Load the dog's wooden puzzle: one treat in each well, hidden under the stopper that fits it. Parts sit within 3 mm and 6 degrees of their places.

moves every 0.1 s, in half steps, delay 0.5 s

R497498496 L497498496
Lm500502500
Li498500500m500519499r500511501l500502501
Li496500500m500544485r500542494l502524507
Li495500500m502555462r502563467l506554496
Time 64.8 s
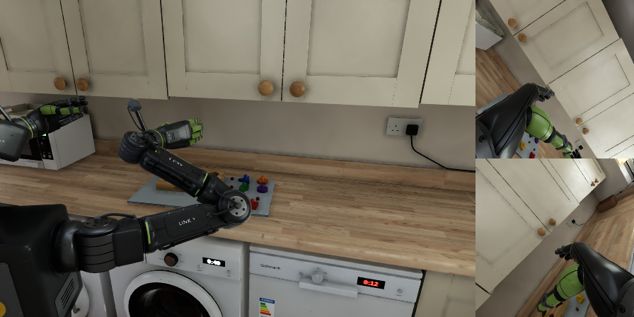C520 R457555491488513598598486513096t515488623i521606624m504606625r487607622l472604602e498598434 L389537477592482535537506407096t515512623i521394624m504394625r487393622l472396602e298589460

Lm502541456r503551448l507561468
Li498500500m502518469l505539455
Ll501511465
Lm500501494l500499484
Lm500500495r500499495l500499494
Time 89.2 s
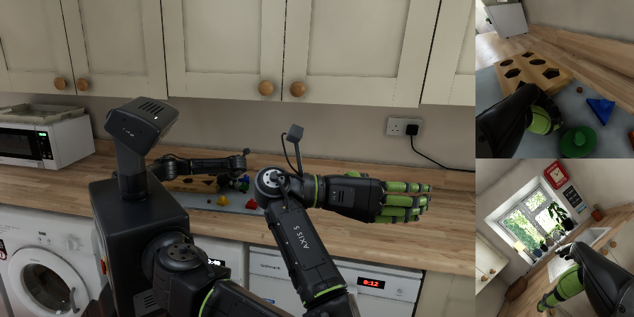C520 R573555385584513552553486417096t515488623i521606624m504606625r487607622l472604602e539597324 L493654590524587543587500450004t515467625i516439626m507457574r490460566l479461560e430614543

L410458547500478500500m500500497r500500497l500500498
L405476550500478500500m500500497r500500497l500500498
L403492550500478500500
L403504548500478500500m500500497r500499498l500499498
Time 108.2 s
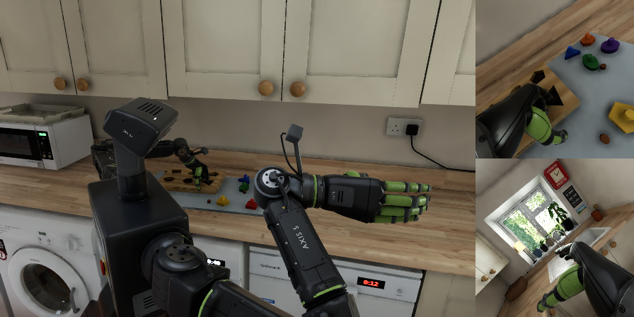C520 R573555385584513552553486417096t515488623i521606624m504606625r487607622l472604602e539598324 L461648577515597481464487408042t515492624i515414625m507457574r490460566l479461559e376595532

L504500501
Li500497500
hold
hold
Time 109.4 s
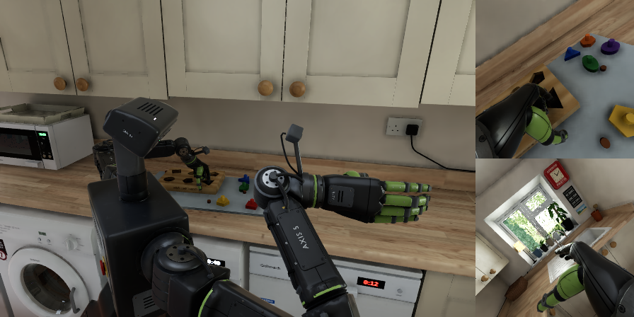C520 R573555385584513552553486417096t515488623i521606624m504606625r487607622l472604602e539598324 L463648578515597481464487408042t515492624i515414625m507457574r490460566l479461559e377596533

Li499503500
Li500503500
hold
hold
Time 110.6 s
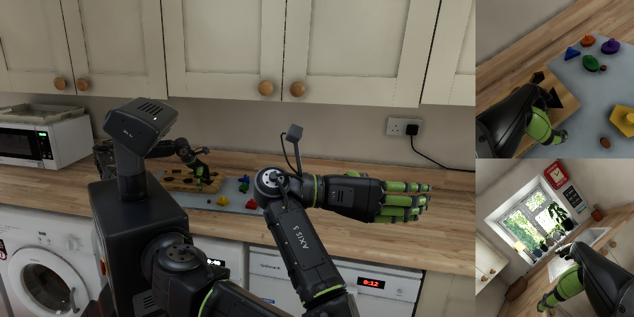C520 R573555385584513552553486417096t515488623i521606624m504606625r487607622l472604602e539598324 L463648578515597481464487408041t515492624i515416625m507457574r490460566l479461559e377596533

hold
hold
L503496520499502506500t500512500i500488500
L505494542496506513500t500519499i500480499
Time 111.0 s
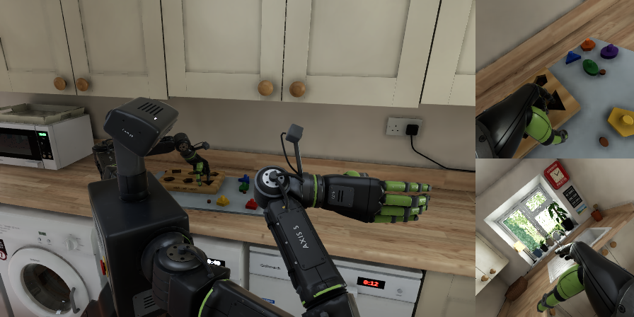C520 R573555385584513552553486417096t515488623i521606624m504606625r487607622l472604602e539598324 L463642578515597480464487408041t515492624i515415625m507457574r490460566l479461559e377596533

L507494566495508521500t500518498
L507498578494508527500i501491498e585518539
L507502570494508525500e587510534
L505502554497508521500i500499500
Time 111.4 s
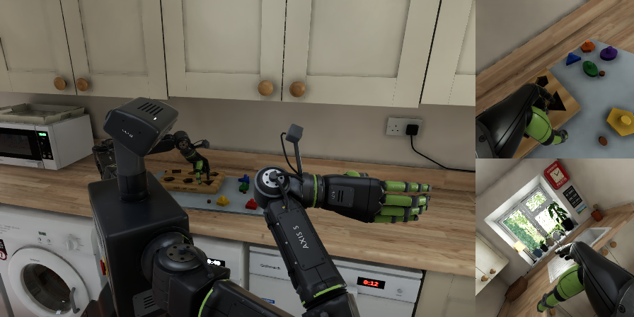C520 R573555385584513552553486417096t515488623i521606624m504606625r487607622l472604602e539598324 L462641578515597480464487408041t515492624i515415625m507457574r490460566l479461559e377595533

L501502528
hold
hold
hold
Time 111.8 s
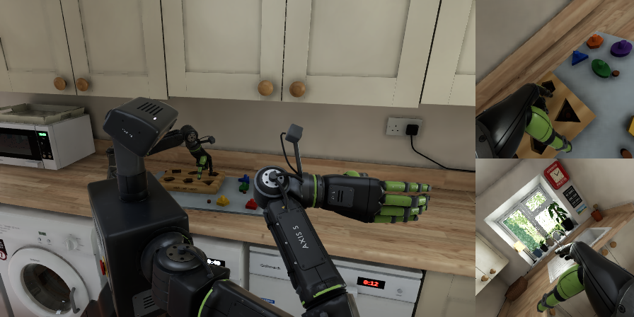C520 R573555385584513552553486417096t515488623i521606624m504606625r487607622l472604602e539597324 L463641591500597476462478410070t515511623i515395624m507457574r490460566l479461559e390599540

hold
hold
hold
hold
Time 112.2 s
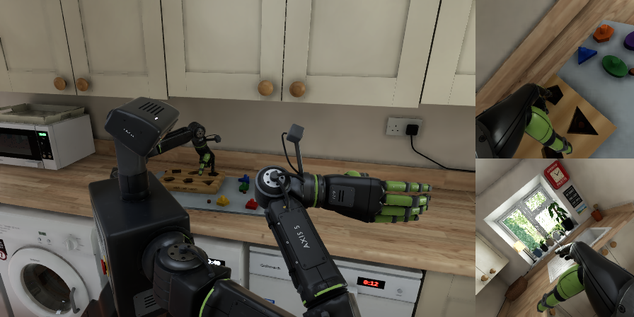C520 R573555385584513552553486417096t515488623i521606624m504606625r487607622l472604602e539598324 L463641599490596475461473412072t515512623i515394624m507457574r490460566l479461559e400600543

hold
hold
hold
L498496498
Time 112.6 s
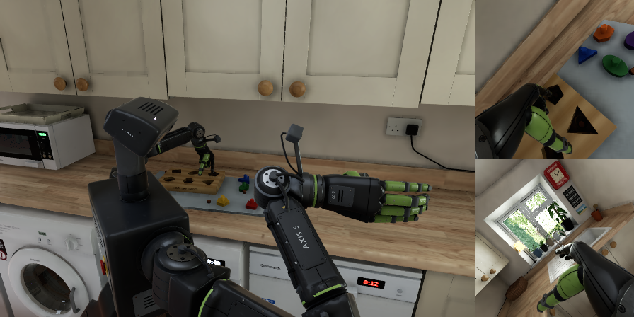C520 R573555385584513552553486417096t515488623i521606624m504606625r487607622l472604602e539598324 L463642599490596475461473412072t515512623i515394624m507457574r490460566l479461559e400600543

hold
hold
hold
hold
L499496496
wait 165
L498506500
L498514502
L500516502
L502512500500500500500
L501506496
L501500494
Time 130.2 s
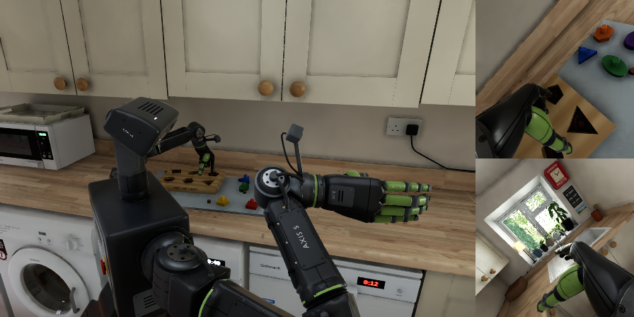C520 R573555385584513552553486417096t515488623i521606624m504606625r487607622l472604602e539598324 L463641598490596475461473412072t515512623i515394624m507457574r490460566l479461559e399600543

L503496493
L503496493
L505496493
L503498493
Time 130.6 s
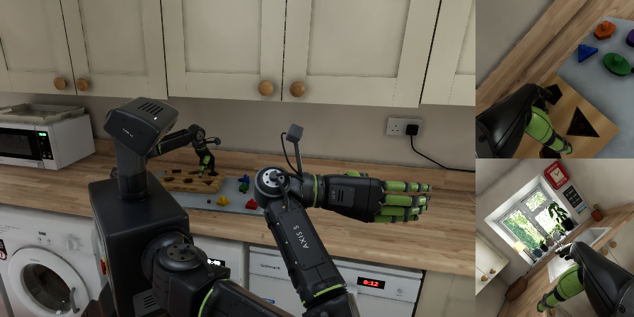C520 R573555385584513552553486417096t515488623i521606624m504606625r487607622l472604602e539598324 L463645599490596475461473412072t515512623i515394624m507457574r490460566l479461559e400601543

hold
hold
hold
hold
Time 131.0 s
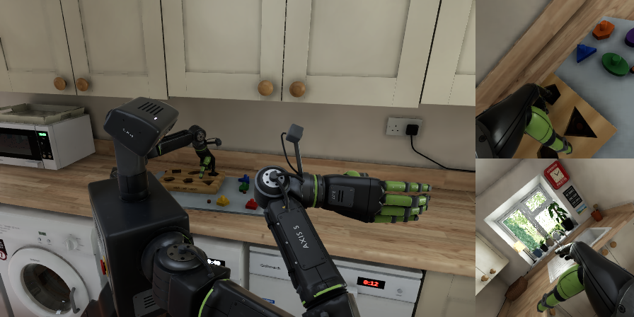C520 R573555385584513552553486417096t515488623i521606624m504606625r487607622l472604602e539598324 L464645598490596475461473412072t515512623i515394624m507457574r490460566l479461559e400601543

hold
hold
hold
hold
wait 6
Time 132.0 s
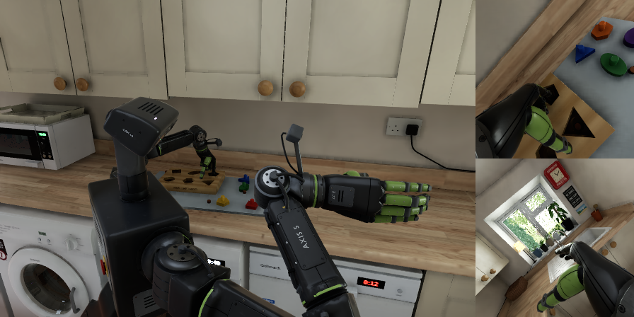C520 R573555385584513552553486417096t515488623i521606624m504606625r487607622l472604602e539598324 L464645598490596475461473412072t515512623i515394624m507457574r490460566l479461559e400601543

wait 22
L498490498
L498482498
L494480501
L490482504
L492486503
hold
hold
hold
hold
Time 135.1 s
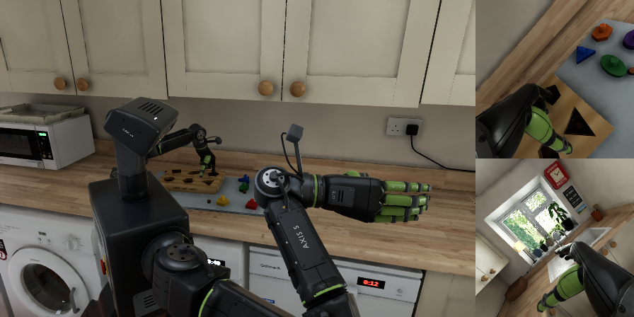C520 R573555385584513552553486417096t515488623i521606624m504606625r487607622l472604602e539598324 L464643598490596475461473412072t515512623i515394624m507457574r490460566l479461559e400601543

hold
hold
hold
hold
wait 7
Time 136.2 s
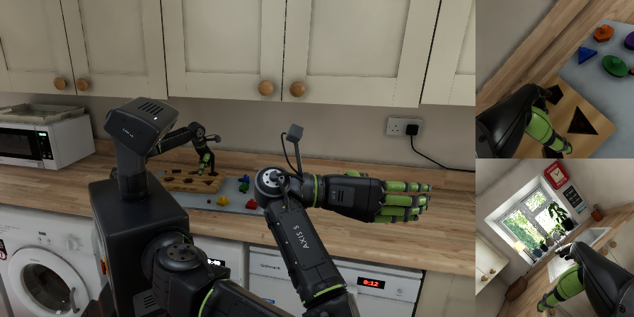C520 R573555385584513552553486417096t515488623i521606624m504606625r487607622l472604602e539598324 L463641599490596475461473412072t515512623i515394624m507457574r490460566l479461559e400600543

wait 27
L500506500
L500516502
L500518502
L500512500
L499506496
hold
L501496494
L503496491
L503496491
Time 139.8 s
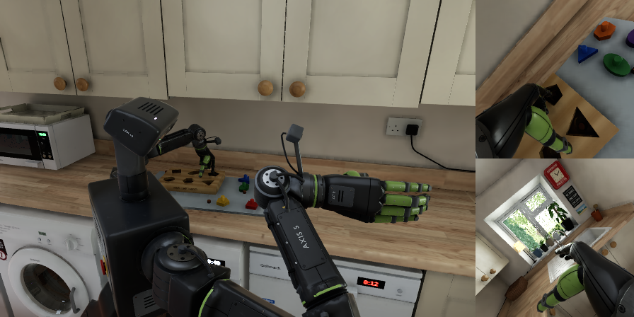C520 R573555385584513552553486417096t515488623i521606624m504606625r487607622l472604602e539598324 L463644599490596475461473412072t515512623i515394624m507457574r490460566l479461559e400601543

L503496491
L503496491
L503498491
L503498493
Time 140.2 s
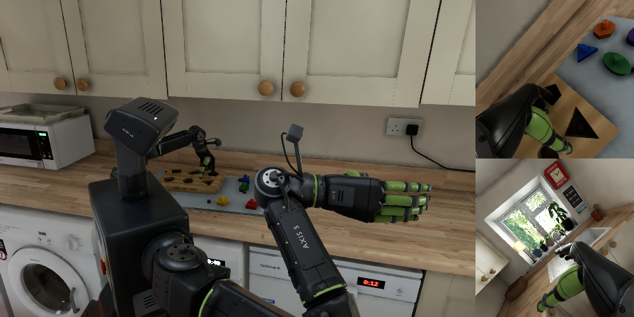C520 R573555385584513552553486417096t515488623i521606624m504606625r487607622l472604602e539598324 L464645599490596475461473412072t515512623i515394624m507457574r490460566l479461559e400601543

hold
L501496496
hold
hold
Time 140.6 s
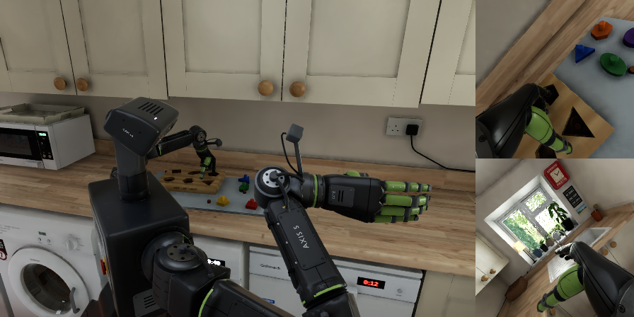C520 R573555385584513552553486417096t515488623i521606624m504606625r487607622l472604602e539598324 L465645597490596475461473412072t515512623i515394624m507457574r490460566l479461559e400601543

hold
hold
hold
hold
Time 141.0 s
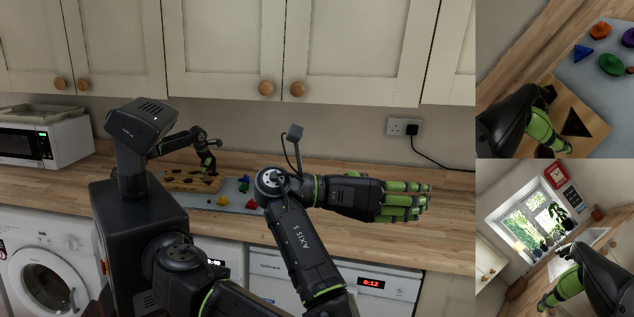C520 R573555385584513552553486417096t515488623i521606624m504606625r487607622l472604602e539598324 L465645597490596475461473412072t515512623i515394624m507457574r490460566l479461559e400601543

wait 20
L498490500
L496482503
L491480506
L485482509
hold
hold
hold
hold
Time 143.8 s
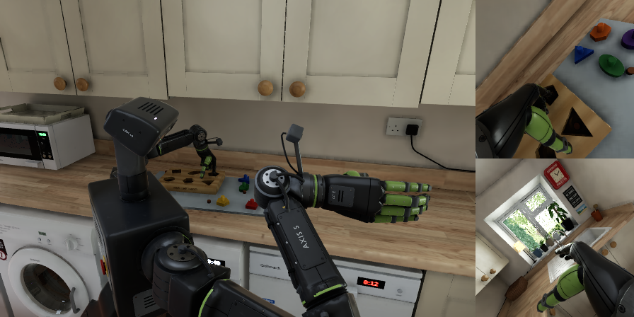C520 R573555385584513552553486417096t515488623i521606624m504606625r487607622l472604602e539598324 L465644597490596475461473412072t515512623i515394624m507457574r490460566l479461559e400601543

hold
hold
L498496498
hold
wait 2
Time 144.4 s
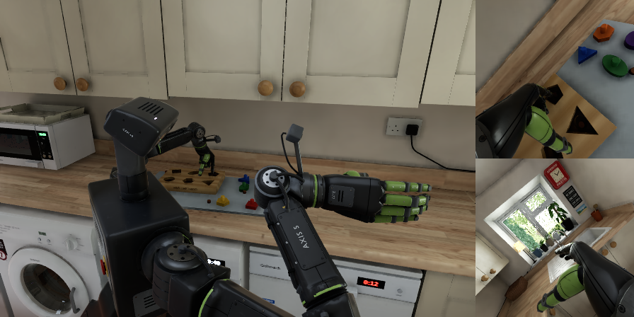C520 R573555385584513552553486417096t515488623i521606624m504606625r487607622l472604602e539598324 L463642599490596475461473412072t515512623i515394624m507457574r490460566l479461559e400601543

hold
hold
hold
hold
hold
hold
hold
hold
hold
L500498498
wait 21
L500504500
L500512502
L500514502
L500510500
L500506498
L499504496
hold
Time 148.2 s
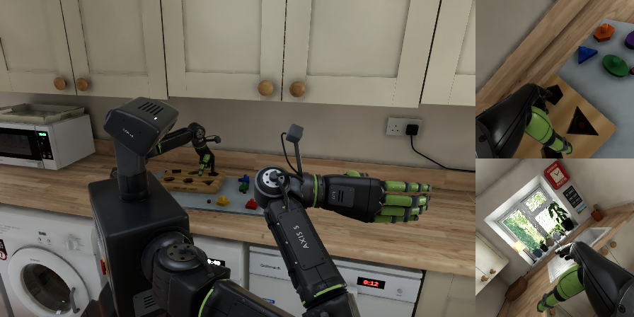C520 R573555385584513552553486417096t515488623i521606624m504606625r487607622l472604602e539598324 L463643599490596475461473412072t515512623i515394624m507457574r490460566l479461559e400601543

L498498498
hold
hold
hold
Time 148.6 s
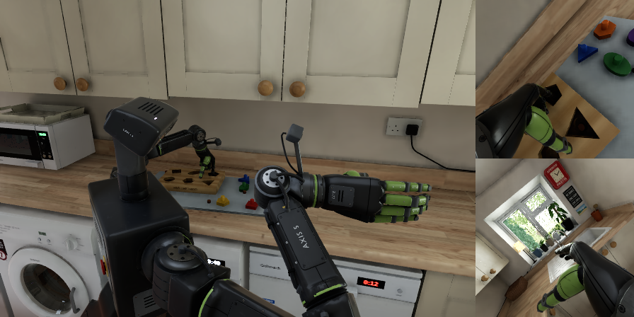C520 R573555385584513552553486417096t515488623i521606624m504606625r487607622l472604602e539598324 L464645599490596475461473412072t515512623i515394624m507457574r490460566l479461559e400601543

hold
hold
hold
hold
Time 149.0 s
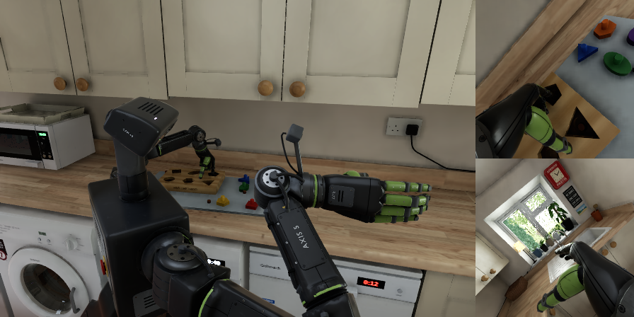C520 R573555385584513552553486417096t515488623i521606624m504606625r487607622l472604602e539598324 L463646599490596475461473412072t515512623i515394624m507457574r490460566l479461559e400601543

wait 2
L500500498
L499500496
L501500494
L501498492
L503498491
L505498491
L505498491i501500500
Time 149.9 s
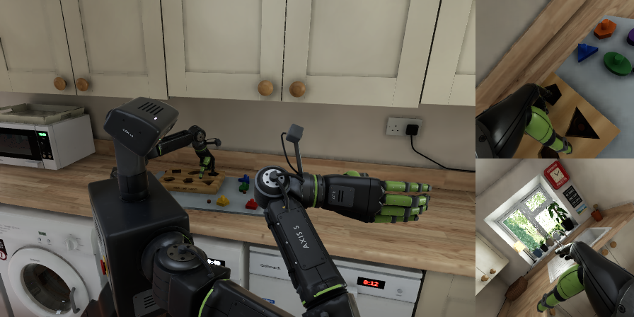C520 R573555385584513552553486417096t515488623i521606624m504606625r487607622l472604602e539598324 L463646599490596475461473412072t515512623i515394624m507457574r490460566l479461559e400601543

L503498491
L503498493
hold
L501498496
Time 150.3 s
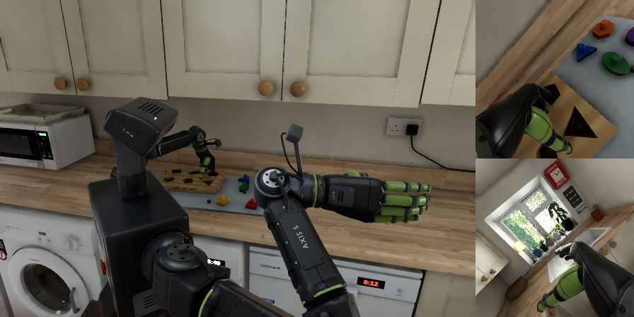C520 R573555385584513552553486417096t515488623i521606624m504606625r487607622l472604602e539598324 L464646598490596475461473412072t515512623i515394624m507457574r490460566l479461559e400601543

Li501497499
hold
hold
Li500497499
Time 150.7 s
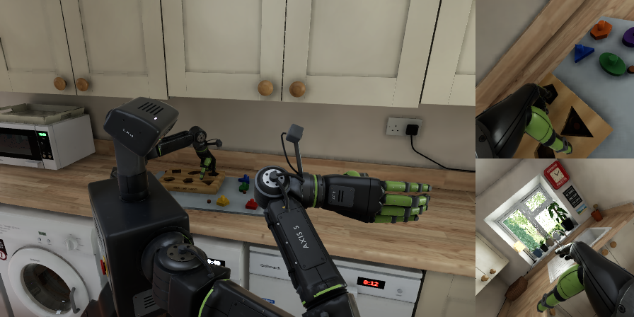C520 R573555385584513552553486417096t515488623i521606624m504606625r487607622l472604602e539598324 L465646597490596475461473412071t515512623i515396624m507457574r490460566l479461559e400602543

Li500497499
hold
hold
L500498498
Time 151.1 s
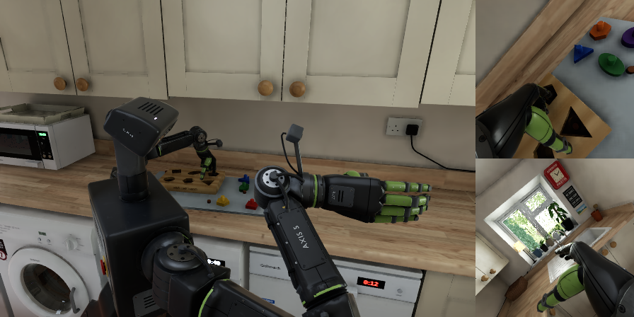C520 R573555385584513552553486417096t515488623i521606624m504606625r487607622l472604602e539598324 L465646597490596475461473412071t515512623i516396624m507457574r490460566l479461559e400602543

hold
Li499500500
hold
hold
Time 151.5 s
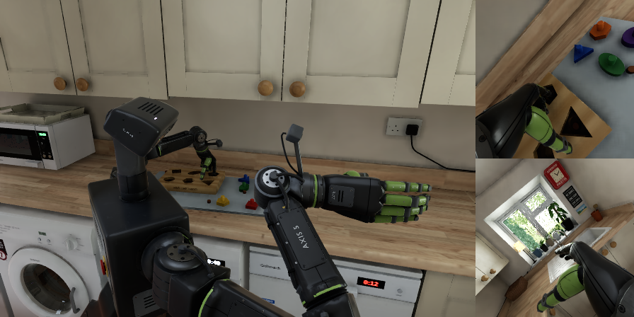C520 R573555385584513552553486417096t515488623i521606624m504606625r487607622l472604602e539598324 L465646597490596475461473412072t515512623i516393623m507457574r490460566l479461559e400602543

Li500501500
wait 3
Li500501501
hold
hold
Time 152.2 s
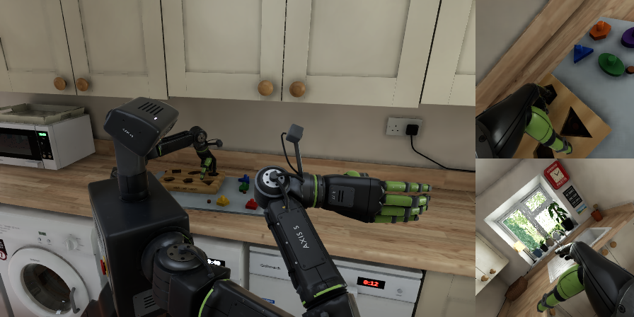C520 R573555385584513552553486417096t515488623i521606624m504606625r487607622l472604602e539598324 L465646597490596475461473412072t515512623i515394623m507457574r490460566l479461559e400602543

hold
hold
Li501501500
hold
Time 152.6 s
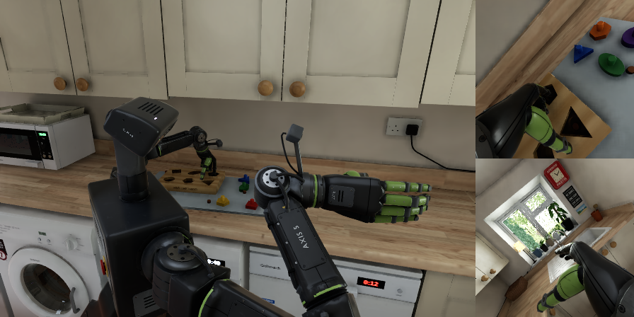C520 R573555385584513552553486417096t515488623i521606624m504606625r487607622l472604602e539598324 L465646597490596475461473412072t515512623i515394623m507457574r490460566l479461559e400602543

hold
hold
hold
hold
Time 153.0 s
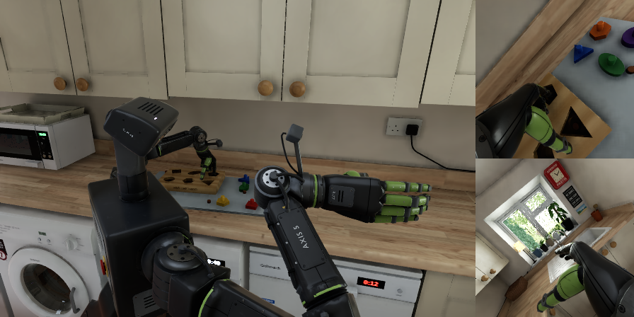C520 R573555385584513552553486417096t515488623i521606624m504606625r487607622l472604602e539598324 L465646597490596475461473412072t515512623i515394624m507457574r490460566l479461559e400602543

L500492498i500502500
L498482500i500503501
L493478505i500501501
L486480510i500498500
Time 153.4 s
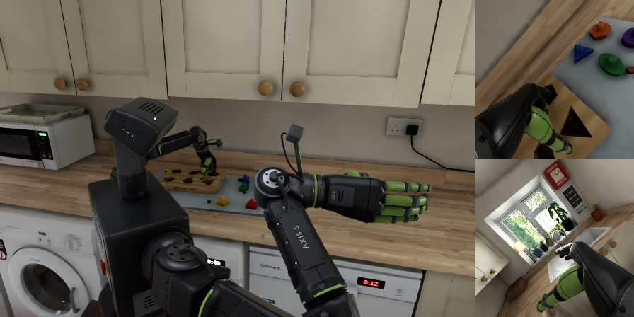C520 R573555385584513552553486417096t515488623i521606624m504606625r487607622l472604602e539598324 L465646597490596475461473412072t515512623i515395623m507457574r490460566l479461559e400602543

L487486508
hold
hold
hold
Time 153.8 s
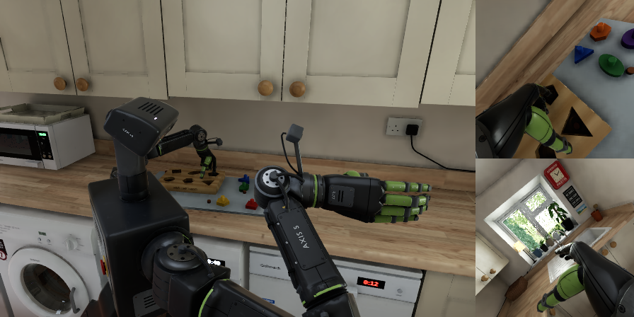C520 R573555385584513552553486417096t515488623i521606624m504606625r487607622l472604602e539598324 L465644597490596475461473412071t515512623i515397624m507457574r490460566l479461559e400601543

hold
hold
hold
hold
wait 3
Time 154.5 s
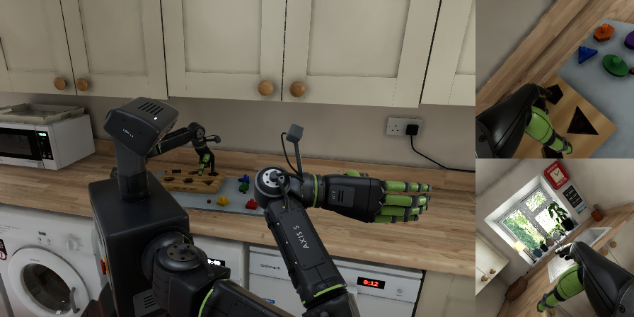C520 R573555385584513552553486417096t515488623i521606624m504606625r487607622l472604602e539598324 L463642599490596475461473412072t515512623i515395624m507457574r490460566l479461559e400601543

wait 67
L500506500
L502516502
L502520500
L500516498
L499508496
L501502494
L499502496
L498504500
L500502498
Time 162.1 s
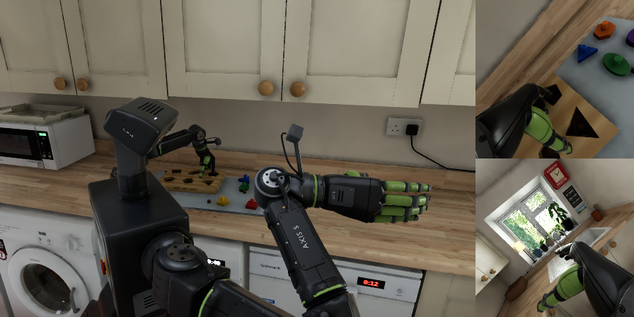C520 R573555385584513552553486417096t515488623i521606624m504606625r487607622l472604602e539598324 L464645599490596475461473412072t515512623i515395624m507457574r490460566l479461559e400602543

L501500496
L501498496
hold
hold
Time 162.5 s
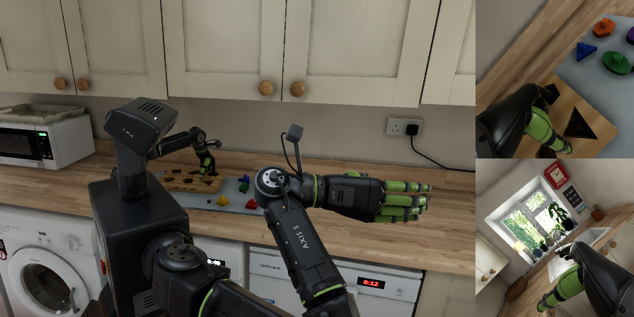C520 R573555385584513552553486417096t515488623i521606624m504606625r487607622l472604602e539598324 L464647599490596475461473412072t515512623i515394624m507457574r490460566l479461559e400602543

hold
hold
hold
hold
hold
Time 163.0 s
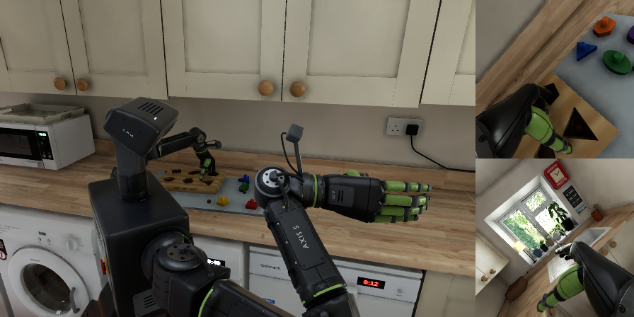C520 R573555385584513552553486417096t515488623i521606624m504606625r487607622l472604602e539598324 L464648599490596475461473412072t515512623i515394624m507457574r490460566l479461559e400602543

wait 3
L499496496i501501500
L501492496i501502500
L501490496i501503501
L501490496i501503501
L501492496i502505502
L501492496i502506502
L503494493i502506502
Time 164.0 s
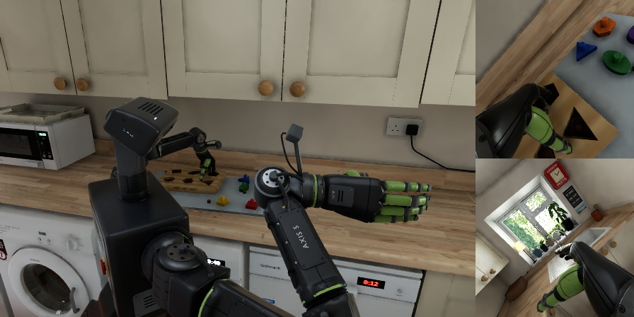C520 R573555385584513552553486417096t515488623i521606624m504606625r487607622l472604602e539598324 L464648599490596475461473412072t515512623i515394623m507457574r490460566l479461559e400602543

L505494491i502506502
L505496491i502506502
L506498489
L506502489i503502500
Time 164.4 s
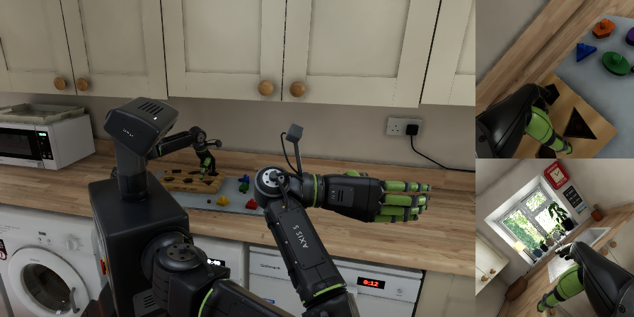C520 R573555385584513552553486417096t515488623i521606624m504606625r487607622l472604602e539598324 L464646598490596475461473412071t515512623i515397624m507457574r490460566l479461559e400602543

L507502491i504500500
L507494493i504500500
L505486493i505500501
L496480503i504501501
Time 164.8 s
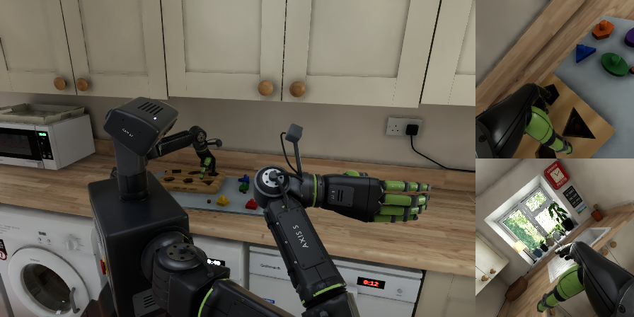C520 R573555385584513552553486417096t515488623i521606624m504606625r487607622l472604602e539598324 L464646598490596475462473412068t515512623i514402626m507457574r490460566l479461559e400602543

L484478513i499495499
L485484509i498493498
Li498493498
hold
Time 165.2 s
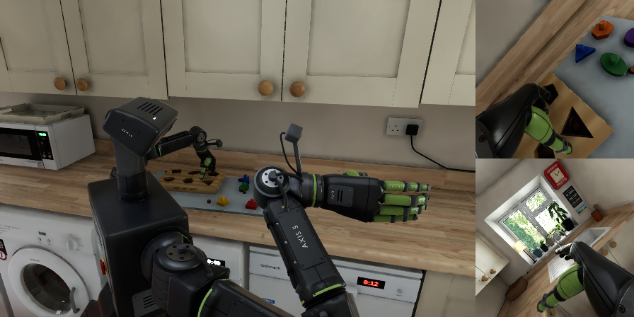C520 R573555385584513552553486417096t515488623i521606624m504606625r487607622l472604602e539598324 L465645597490596475462474411068t515513623i514402625m507457574r490460566l479461559e400602543

hold
hold
hold
hold
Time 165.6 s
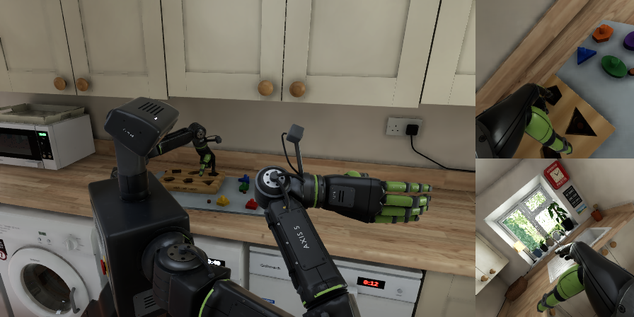C520 R573555385584513552553486417096t515488623i521606624m504606625r487607622l472604602e539598324 L464642598490596475461473412070t515513623i516398625m507457574r490460566l479461559e400601543

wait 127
L495486485
L493478469
L487480445
L484488426
L482492416
L482498418
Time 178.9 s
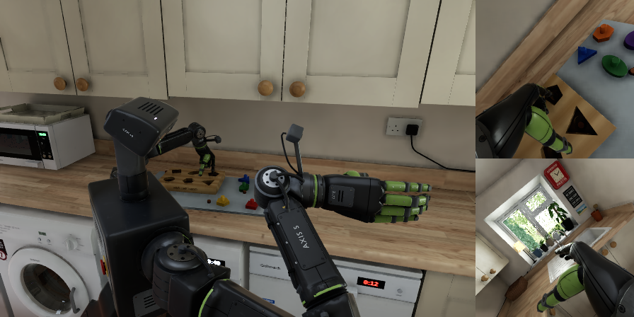C520 R573555385584513552553486417096t515488623i521606624m504606625r487607622l472604602e539598324 L464642598490596475461473412072t515512623i516394624m507457574r490460566l479461559e400601543

L487508433
L493518455
L496514476
hold
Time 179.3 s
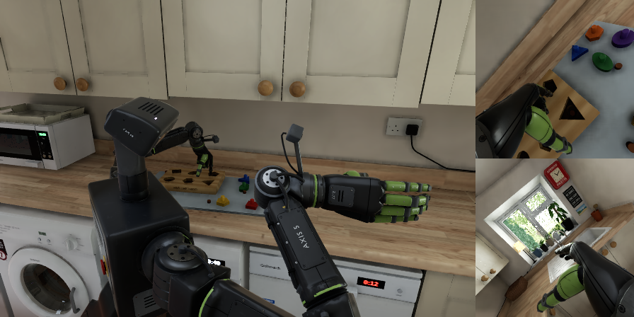C520 R573555385584513552553486417096t515488623i521606624m504606625r487607622l472604602e539598324 L461639588490596475461473412072t515512623i516394624m507457574r490460566l479461559e392599541

hold
hold
hold
hold
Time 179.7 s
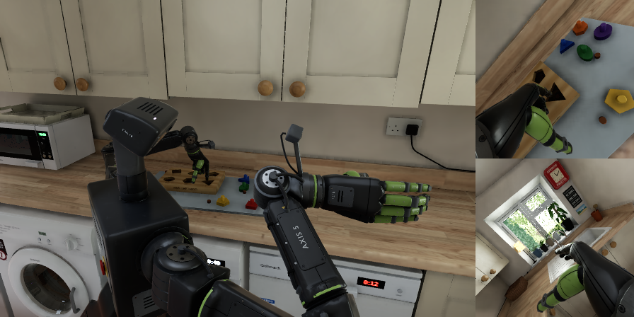C520 R573555385585513552553486417096t515488623i521606624m504606625r487607622l472604602e539598324 L459641574490596475461474412072t515512623i516394624m507457574r490460566l479461559e384598537

hold
hold
hold
L500498500
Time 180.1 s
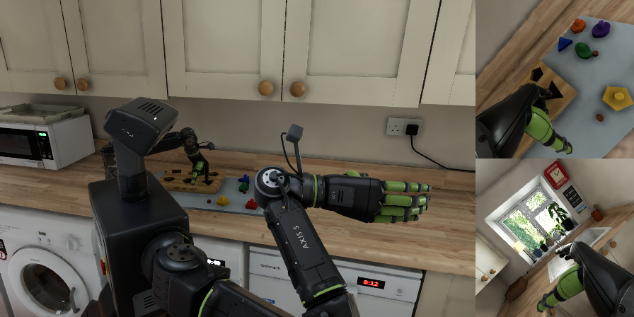C520 R573555385584513552553486417096t515488623i521606624m504606625r487607622l472604602e539598324 L459641573490596475461473412072t515512623i516394624m507457574r490460566l479461559e383597537

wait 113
L502508498
L503516495
L501518496
L500516498
L500512498
L500508498
hold
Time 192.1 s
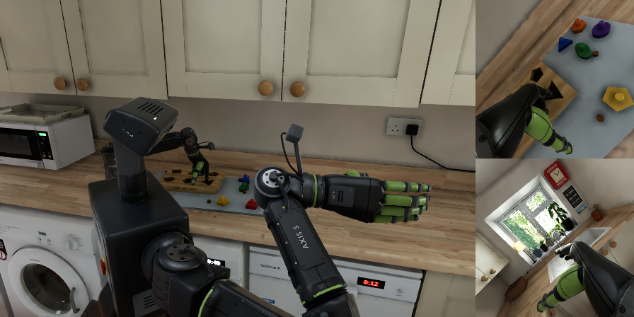C520 R573555385584513552553486417096t515488623i521606624m504606625r487607622l472604602e539598324 L459642573490596475461473412072t515512623i516394624m507457574r490460566l479461559e383598537

hold
Li499500500
hold
hold
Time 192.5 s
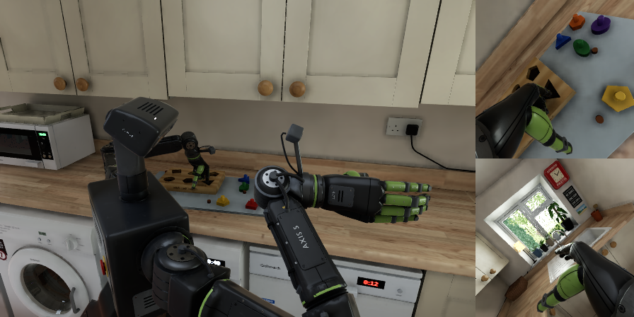C520 R573555385584513552553486417096t515488623i521606624m504606625r487607622l472604602e539598324 L459646573490596475461473412072t515512623i516394624m507457574r490460566l479461559e383598537

hold
hold
hold
hold
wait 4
